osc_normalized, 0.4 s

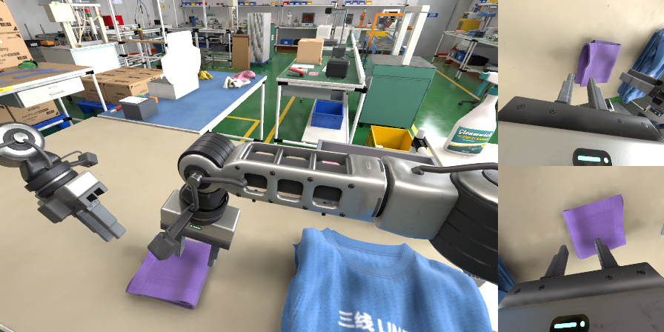R 327 207 83, -3 22 -98, -15 96 22, 50. L 306 378 91, 6 -52 -85, 9 -85 52, 26. Base. Head 20 34. Camera 123 30 447, 77 28 -57, 34 -94 0

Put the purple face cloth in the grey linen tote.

[0.005, 0.035, -0.200, -0.019, 0.007, 0.014, 0.08, 0.000, 0.000, 0.000, 0.000, 0.000, 0.000, 0.53, 0.000, 0.000, 0.000, 0.000, 0.000]
